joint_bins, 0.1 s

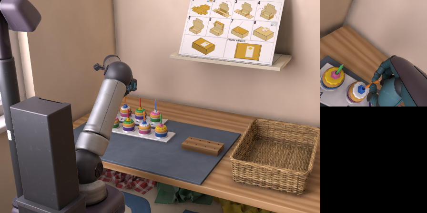R joints -7 48 38 58 -57 50 49, 717 273 116, 6 1 -100, 100 6 6, 0, tips 18 36 106, 19 54 108, 6 44 68, -10 41 61, -21 40 55. Torso joints 521. Camera -892 -821 830, 81 46 -37, 49 -87 -2

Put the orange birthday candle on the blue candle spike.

128 129 127 129 127 127 129 2 128 128 128 128 128 128 128 128 128 128 128 128 128 128 128 128
